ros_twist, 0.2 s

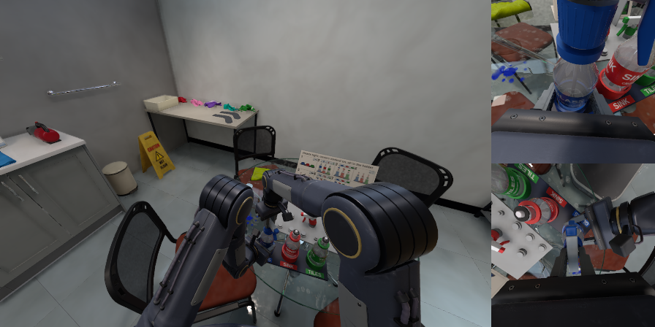R 462 -29 197, 0 0 -100, -58 81 0, 20. L 460 -28 61, 69 -48 -55, -57 -82 0, 57. Base. Camera 60 11 758, 81 11 -57, 13 -99 0

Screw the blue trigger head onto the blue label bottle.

right_twist: {linear: {x: 0.000, y: 0.000, z: 0.000}, angular: {x: 0.00, y: -0.04, z: -0.06}}
right_gripper: {position: 0.000}
left_twist: {linear: {x: 0.000, y: 0.002, z: 0.000}, angular: {x: 0.00, y: 0.00, z: 0.00}}
left_gripper: {position: 0.051}
cmd_vel: {linear: {x: 0.000, y: 0.000}, angular: {z: 0.00}}
